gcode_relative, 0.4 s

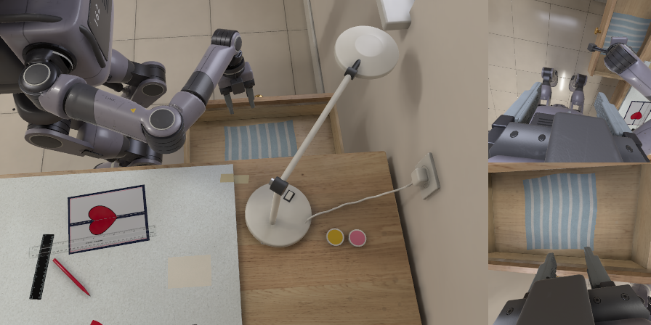R 493 -198 139, 14 -32 -94, -98 -21 -7, 50. L 403 -7 464, 0 0 -100, 0 -100 0, 94. Camera 472 -807 1186, 2 38 -92, 100 -6 -1

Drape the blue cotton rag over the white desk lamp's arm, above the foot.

T1 G91 G1 X-17.3 Y-24.9 Z-8.7 A4.4 B4.6 C1.5 S50.4
